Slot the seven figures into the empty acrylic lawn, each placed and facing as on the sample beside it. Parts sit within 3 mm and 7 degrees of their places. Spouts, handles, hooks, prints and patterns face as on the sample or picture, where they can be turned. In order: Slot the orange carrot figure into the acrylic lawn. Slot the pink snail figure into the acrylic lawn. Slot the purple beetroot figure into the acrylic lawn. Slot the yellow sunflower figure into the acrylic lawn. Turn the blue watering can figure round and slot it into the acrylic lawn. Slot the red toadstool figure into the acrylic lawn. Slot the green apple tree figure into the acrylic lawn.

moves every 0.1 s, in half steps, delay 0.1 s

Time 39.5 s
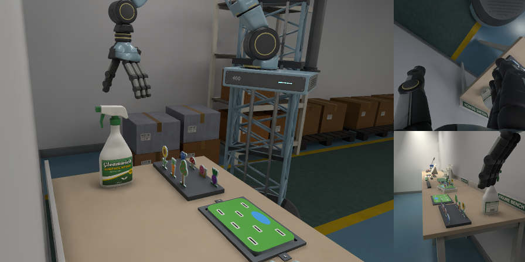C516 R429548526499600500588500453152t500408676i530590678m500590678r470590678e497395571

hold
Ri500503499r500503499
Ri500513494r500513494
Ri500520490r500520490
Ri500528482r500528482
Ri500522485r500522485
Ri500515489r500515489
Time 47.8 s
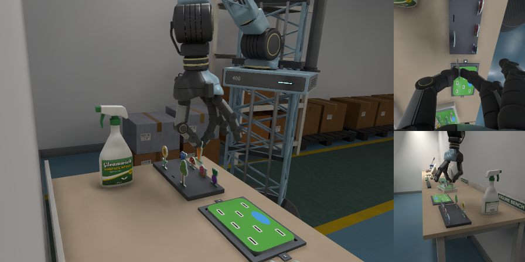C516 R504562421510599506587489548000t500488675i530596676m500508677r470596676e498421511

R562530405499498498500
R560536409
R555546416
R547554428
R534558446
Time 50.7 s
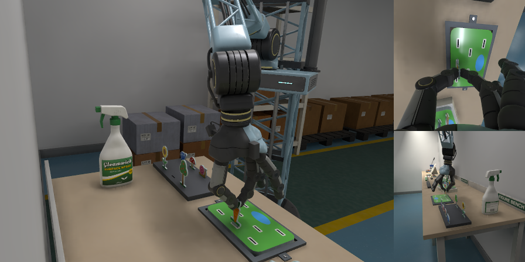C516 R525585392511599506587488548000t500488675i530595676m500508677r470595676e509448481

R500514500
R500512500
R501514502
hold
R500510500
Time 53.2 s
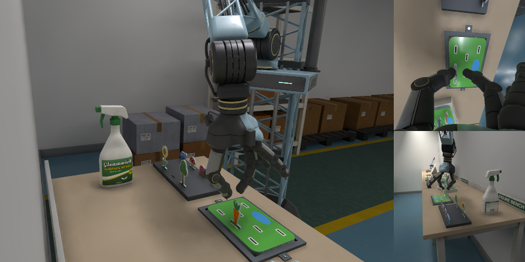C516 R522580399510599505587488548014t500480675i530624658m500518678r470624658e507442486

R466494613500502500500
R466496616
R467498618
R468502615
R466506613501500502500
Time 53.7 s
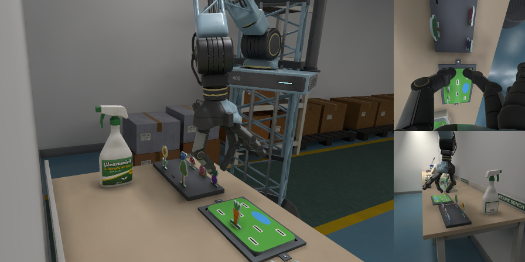C516 R515579427510599504587489548014t500480675i530624657m500518678r470624657e501427502

R468512609
R472516601
R478520583
R481522562
R489522540
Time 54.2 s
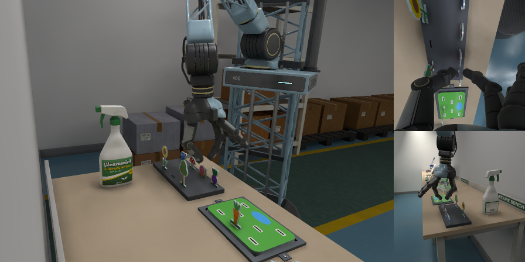C516 R508582451509599504587490548014t500480675i530625657m500518678r470625657e497419514

R494520518
R499512506
hold
hold
hold
hold
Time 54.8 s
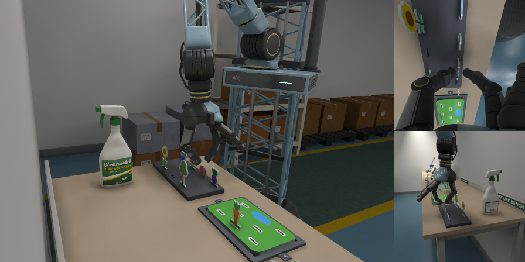C516 R506586455509599505587489548014t500480675i530625657m500518678r470625657e495420515

hold
R500500500
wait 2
R500508500
R501514502
R501522502
R500524503
R498524501
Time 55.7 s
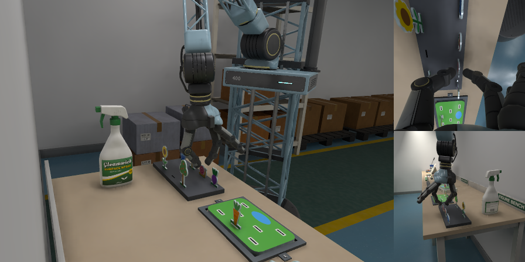C516 R507589455509599505587489548014t500480675i530625657m500518678r470624657e495421514

R500518500
R500510500t500504500m500496500
R500506500
R500504500
Rt500504500m500496500
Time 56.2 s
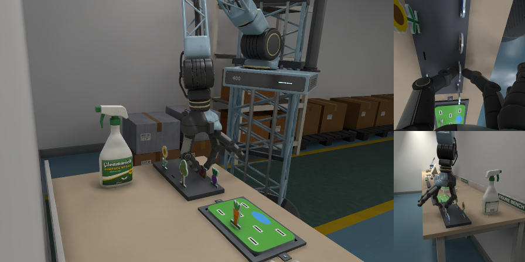C516 R506592455509599505587489548008t500483675i530625657m500515678r470625657e494424511

Rt500504500m500496500
Rm500496500
Rt500504500m500496500
Rt500504500m500501500
Rt500508497i500497503m500487494r500497503
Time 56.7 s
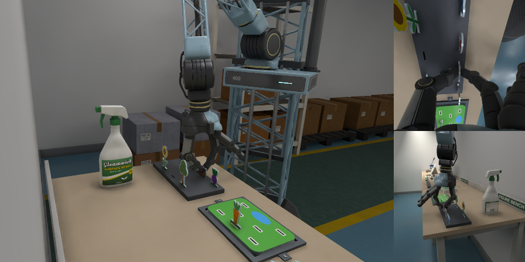C516 R507592455509599505587489548001t500487676i530625657m500511678r470625657e494424511

R500494500t500516492i500494505m500473486r500494505
R500484500t500523487i500493506m500462477r500493506
R502466499i500492506r500492506
R505450493i500492506m500463478r500492506
R515436477t500522488i500492506r500492506
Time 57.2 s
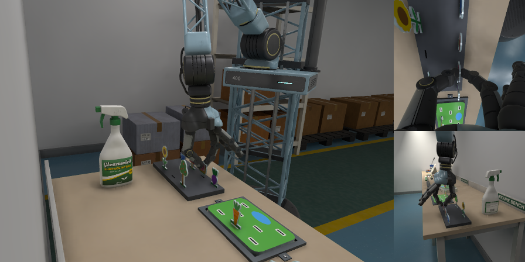C516 R507588455509599505587490548000t500490675i530617663m500509677r470617663e495422513

R527432457i500492505r500492505
R543438436i500492505r500492505
R552452421502500499500i500492505r500492505
R558470410i500492505r500492505
R560488406i500492505r500492505
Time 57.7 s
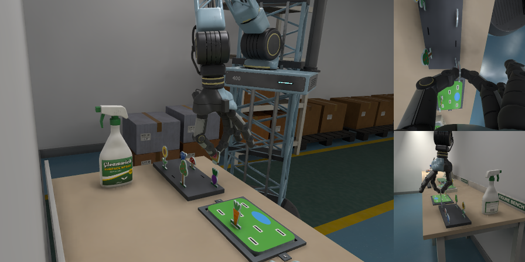C516 R516573441510599505587489548000t500490675i530605671m500509677r470605671e501416514

R563508407i500493504r500493504
R560526409
R552542421499500498500
R543554436
R528558456
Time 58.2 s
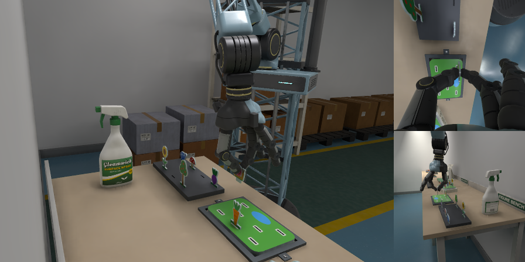C516 R530578420511599506587488548000t500490675i530597676m500509677r470597676e507426498

R517554473500500500500
R507540489
R503526497
R500512500
hold
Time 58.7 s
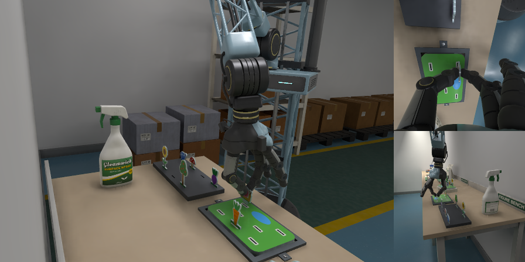C516 R534589415511599506587488547000t500490675i530597676m500509677r470597676e509436489

hold
R500500500
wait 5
R500502500
R499504498
R500504497
R500504500
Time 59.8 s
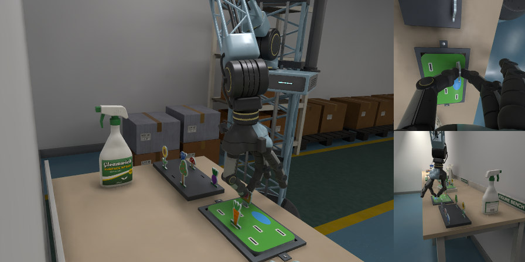C516 R533590414511599506587488548000t500490675i530597676m500509677r470597676e509437488

R501506502
R500508500
R500508500
R500510500
R500512500
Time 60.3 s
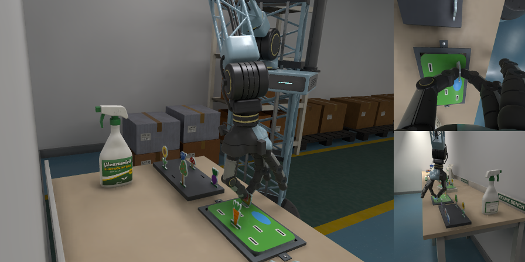C516 R534591414511599506587488548000t500490675i530597676m500509677r470597676e509437488

R500514500
R500514500
R500514500
R500514500
R502514499
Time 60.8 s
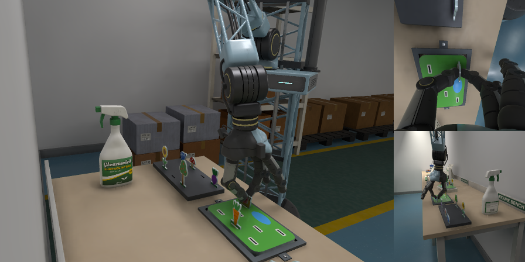C516 R533593414511599506587488548000t500490674i530597676m500509677r470597676e509439487

R502514499
hold
hold
R500518500
R500520500
hold
R502520499
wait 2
R500514500
R500508500t500516492m500471485
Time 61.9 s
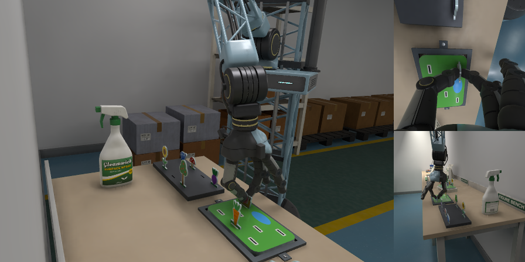C516 R533593414511599506587488548000t500491674i530597676m500510677r470597676e509439487

R502504499t500506498m500489496
R502502499t500500499m500499500
R502502499t500500499m500501500
Rt500500499
Rt500499500
Rt500497500m500501499
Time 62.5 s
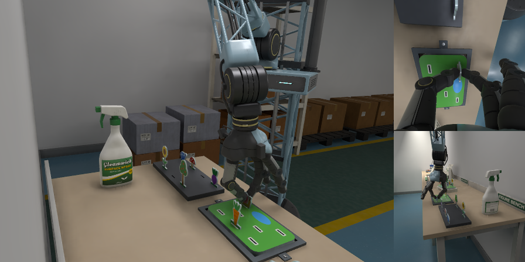C516 R534593414511599506587488548001t500489674i530597676m500512678r470597676e509439487

Rt500493501i500509495m500504500r500509495
Rt500491501i500516491m500506500r500516491
Rt500494501i500516490r500516490
R498494501t500497501i500514490m500502500r500514490
R498482501
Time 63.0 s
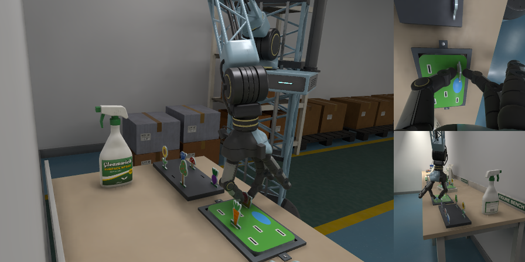C516 R534593414511599506587488548014t500481675i530612667m500518678r470612667e509439487

R500466503i500508494r500508494
R497450505
R485442520i500507494r500507494
R469438541i500505496r500505496
R455450565500500500500i500505496r500505496
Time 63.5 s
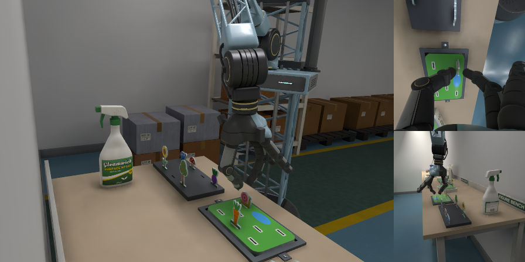C516 R532583417510599506587488548014t500480676i530618663m500518678r470618663e509432491

R444470580i500508493r500508493
R442490584500500500500i500505496r500505496
R444504577i500503497r500503497
R456512563501500502500
R466518546501500502500i500501499r500501499
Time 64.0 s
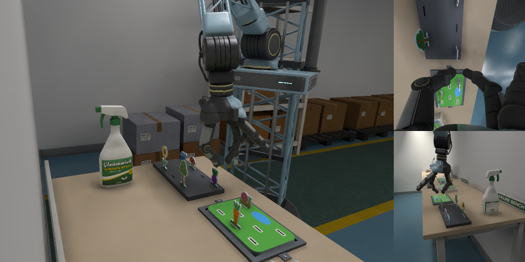C516 R517578437510599505587489548014t500480676i530624658m500518678r470624658e501421508

R480518529
R490516513
R498510504
hold
hold
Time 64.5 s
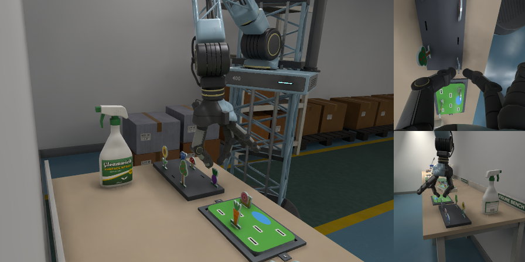C516 R515581441509599505587489548014t500480676i530625657m500518678r470625657e500421508

R500500500
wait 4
R500506500
R502514499
R502522499
R500524500
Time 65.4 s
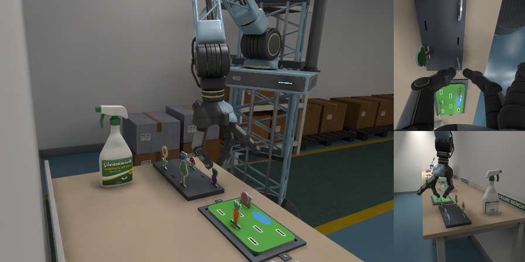C516 R515583440509599505587489548014t500480676i530625657m500518678r470625657e499422508

R498522501
R500518500t500501500
R502512499t500504500m500496500
R502506499
R500502500t500504500
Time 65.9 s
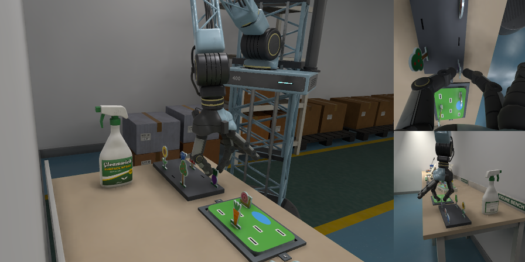C516 R515588440509599505587489548012t500481676i530625657m500517678r470625657e499425505

Rt500504500m500496500
Rt500504500m500496500
Rt500504500m500496500
Rt500504500m500496500
Rt500501500m500499500
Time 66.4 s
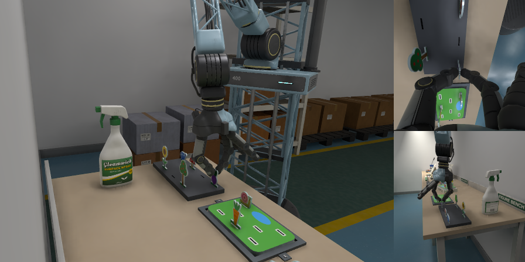C516 R515588440509599505587489548002t500487676i530625657m500512678r470625657e499426505

Rt500509496i500496503m500485493r500496503
R500494500t500518491i500493506m500472484r500493506
R500484500t500524486i500493506m500463477r500493506
R504474492t500523487i500492506m500465478r500492506
R510470474t500523487i500492506m500464478r500492506
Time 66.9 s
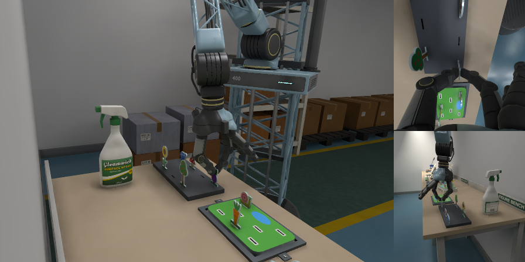C516 R515587440509599505587489548000t500489675i530619661m500509677r470619661e499425505

R519472448t500523488i500492506r500492506
R529480425i500492505r500492505
R534490410i500492505r500492505
R538498401i500492505r500492505
R534502402502500499500i500492505r500492505
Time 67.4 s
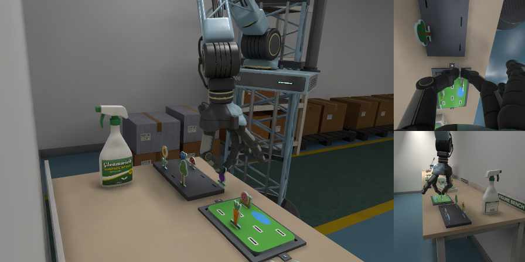C516 R520581427510599505587489548000t500489675i530607670m500509677r470607670e503427501

R533508411i500492504r500492504
R527512426499500498500
R522516445
R512514467i500497501r500497501
R506514485
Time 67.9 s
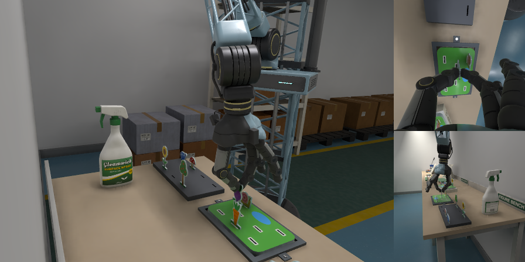C516 R528583406511599506587488548000t500489675i530597675m500509677r470597675e507438489

R499510496
R498504501
hold
hold
R500500500
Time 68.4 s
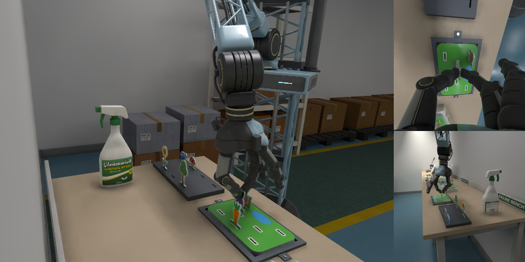C516 R528585404511599506587488548000t500489675i530595676m500509677r470595676e508440487

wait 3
R500500500
R500502497
R502502496
R502504496
R502504499
R500506500
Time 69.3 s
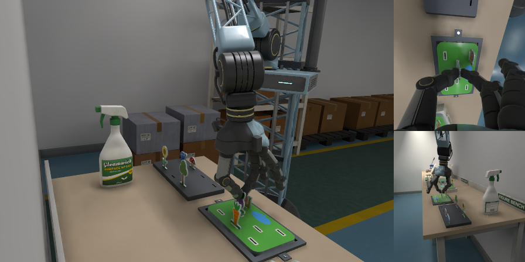C516 R528586404511599506587488548000t500489675i530595676m500509677r470595676e508441486

R500506500
R500508500
R501510502
R501512502
R500512500
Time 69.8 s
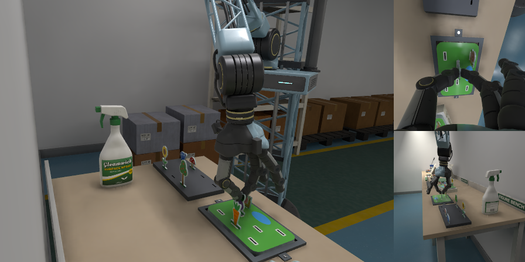C516 R528587404511599506587488548000t500490675i530595676m500509677r470595676e508442486

R500514500
R500514500
R501514502
R500514500
R500514500
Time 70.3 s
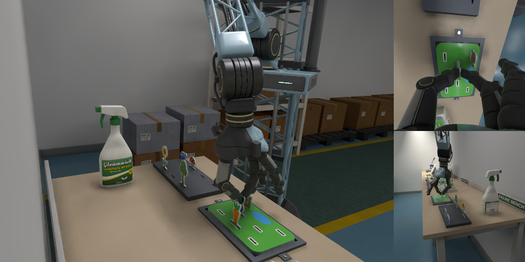C516 R528589404511599506587488548000t500490674i530595676m500509677r470595676e508443485

hold
hold
R501518502
R501520502
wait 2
R503514500
R503508500t500517492m500472486
R501504502t500506497m500490496
R501502502t500500499m500499500
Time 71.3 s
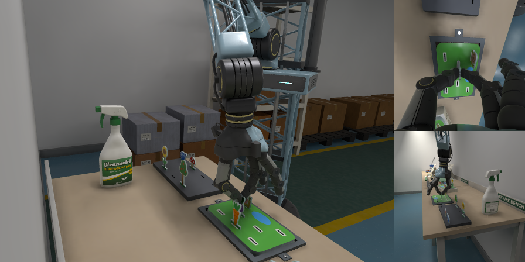C516 R528589404511599506587488548000t500490674i530595676m500510677r470595676e508443485

Rt500499500m500500499
R500502500m500500499
Rt500499500m500500499
Rt500497500m500502500
Rt500496500m500503500
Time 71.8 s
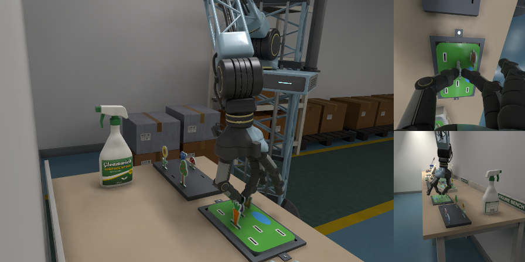C516 R528589404511599506587488548001t500488675i530595676m500512677r470595676e508443485

Rt500496500m500503500
Rt500497500i500507497r500507497
R500492500t500497501i500516491m500502501r500516491
R500480500t500497501i500517490m500502501r500517490
R501460502t500497501i500516490m500502501r500516490
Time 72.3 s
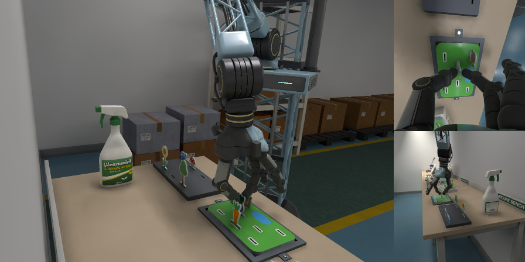C516 R528587404511599506587488548010t500483675i530608669m500516677r470608669e508442486

R500442503i500514490r500514490
R495422507i500511491r500511491
R487402513i500508494r500508493
R478392526i500505496
R469392538
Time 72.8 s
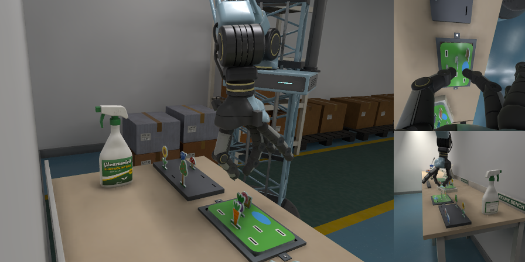C516 R527570405510599505587488548013t500481675i530623658m500517678r470623658e508432492

R458400550
R450410562
R442422571
R436436579
R429452584
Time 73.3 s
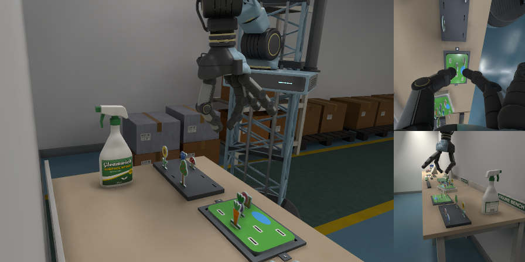C516 R515547420510599505587489548013t500481675i530625657m500517678r470624657e506414511

R426468590
R423484592501500502500
R423494595
R423500595
R423500595
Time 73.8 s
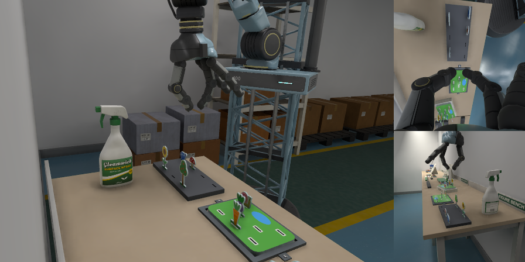C516 R495541445510599505587489548013t500481675i530625657m500517678r470624657e501403534

R424508594
R426518590
R439546577
R452578558
R471602534
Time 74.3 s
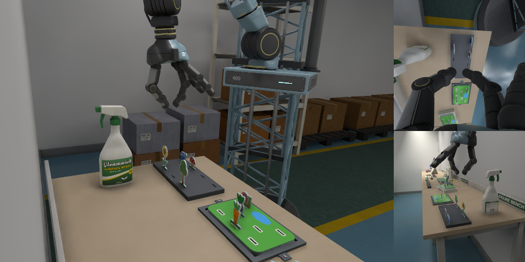C516 R478549465510599505587489548013t500481675i530625657m500517678r470624657e495403545

R486610514
R498600504e470546455
R501584502498500501500
R502560499
R500540500
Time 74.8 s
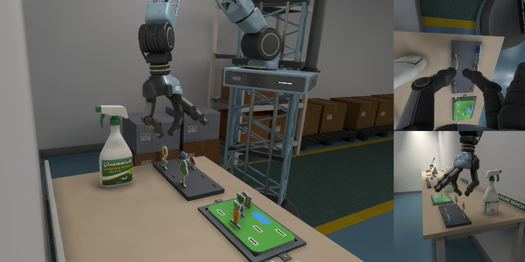C516 R476572467510599505587489548013t500481675i530625657m500517678r470624657e486414536

R500522500
R502510499
hold
hold
hold
hold
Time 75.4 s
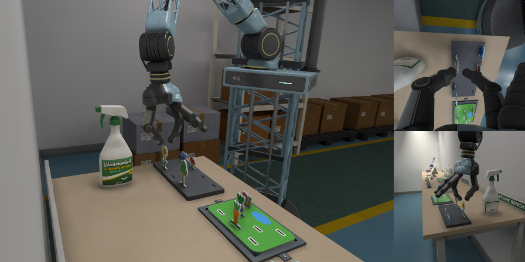C516 R476575467510599505587489548013t500481675i530625657m500517678r470624657e485416535

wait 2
R498506501
R497514500
R497524500
R497526500
R498524501
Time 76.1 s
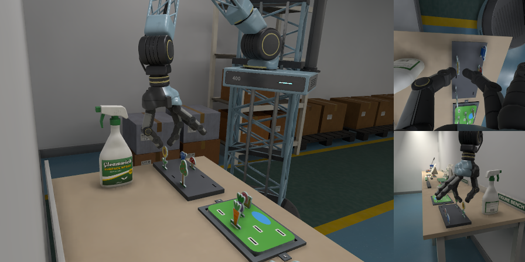C516 R476579467510599505587489548013t500481675i530625657m500517678r470624657e484417533

R500518500t500501500m500499500
R502512499t500504500m500496500
R502506499
R500502500t500504500m500496500
Rt500504500m500496500
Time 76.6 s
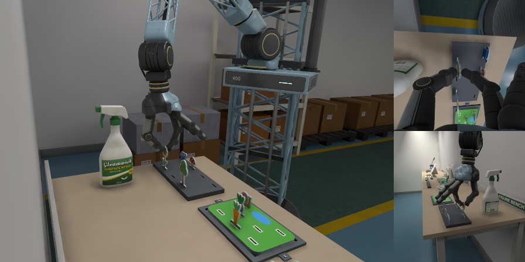C516 R476582467510599505587489548007t500484675i530625657m500514678r470624657e483420531

Rt500504500m500496500
Rt500504500m500495500
Rt500501500m500499500
Rt500508497i500498501m500486494r500498502
Rt500517492i500495504m500473485r500495505
R500494500t500524486i500493506m500463476r500493506
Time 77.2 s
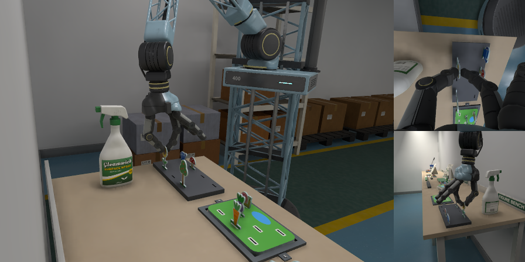C516 R476582467510599505587489548000t500487676i530623658m500509678r470624658e483420531

R500482500i500492506m500465478r500492506
R503462497t500524487i500492506m500464478r500492506
R506442492i500492506r500492506
R515428477i500492505r500492505
R527418457i500492505r500492505
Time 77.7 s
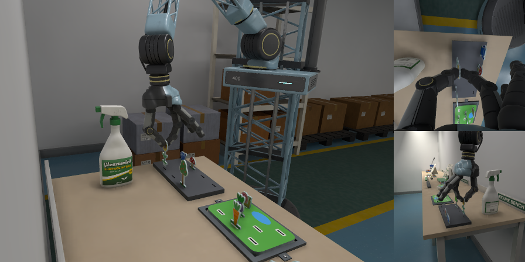C516 R476576467509599505587489548000t500489675i530613666m500509677r470614666e485416534

R543422436i500492505r500492505
R555434419i500492505r500492505
R561450408i500492505r500492505
R565466403502500499500
R566480401
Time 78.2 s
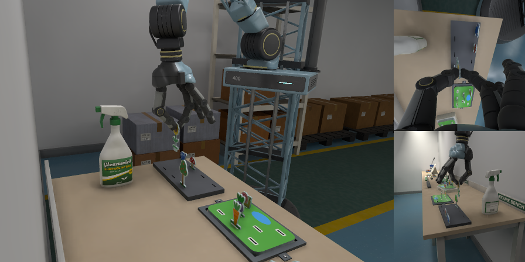C516 R487558450509599505587490548000t500489675i530601673m500509677r470601674e494410531

R567492398
R567506398
R566520401
R563534404499500498500
R560546409
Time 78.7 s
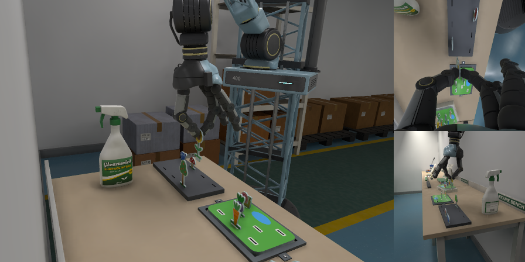C516 R504557425510599506587488547000t500489675i530598675m500509677r470598675e500417513

R553560420
R545572435
R531574453
R517566473
R507548489
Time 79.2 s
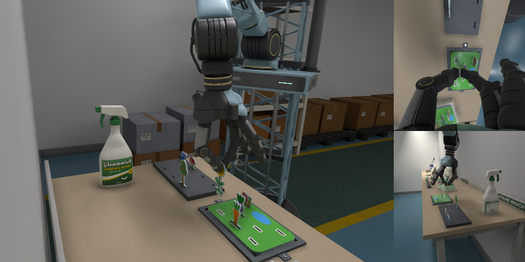C516 R516572407511599506587488547000t500489675i530598675m500509677r470598675e504433495

R502530499
R500516500
hold
hold
hold
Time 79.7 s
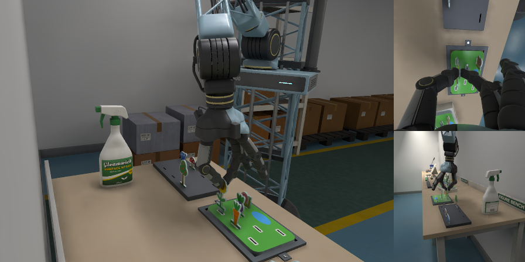C516 R517580405511599505587488547000t500489675i530598675m500509677r470598675e504438491

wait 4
R502500499
hold
R502502496
R500504497
hold
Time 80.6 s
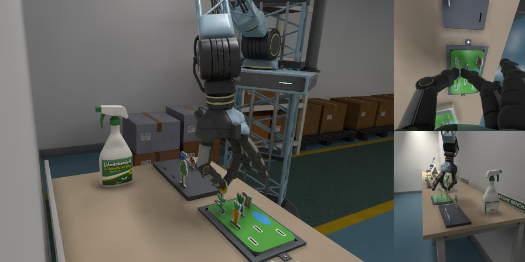C516 R517580405511599505587488547000t500489675i530598675m500509677r470598675e504438491

R500504500
R500506500
R500508500
R500510500
R500510500
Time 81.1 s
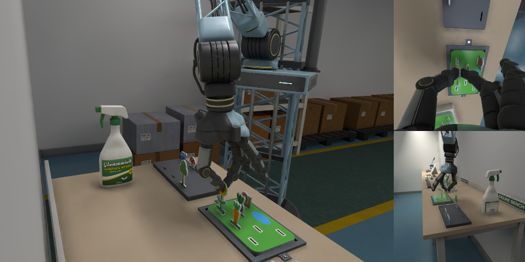C516 R517581405511599505587488547000t500489674i530598675m500509677r470598675e504439490

R500512500
R500514500
R500514500
R500514500
R501516502
hold
